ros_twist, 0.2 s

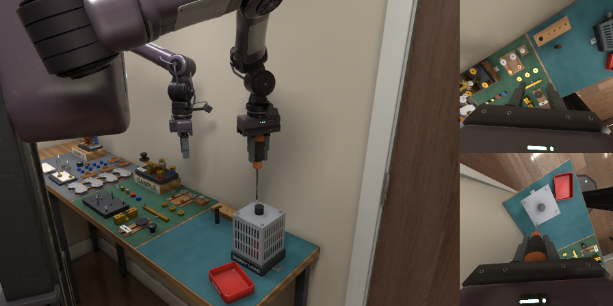R 473 82 302, 0 0 -100, -100 -7 0, 29. L 316 341 247, 0 0 -100, -9 -100 0, 44. Base. Camera 116 -721 647, 30 88 -36, 94 -33 -1

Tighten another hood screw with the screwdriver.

right_twist: {linear: {x: 0.000, y: 0.000, z: 0.000}, angular: {x: 0.01, y: 0.01, z: 0.64}}
right_gripper: {position: 0.000}
left_twist: {linear: {x: 0.000, y: 0.000, z: 0.000}, angular: {x: 0.00, y: 0.00, z: 0.00}}
left_gripper: {position: 0.044}
cmd_vel: {linear: {x: 0.000, y: 0.000}, angular: {z: 0.00}}
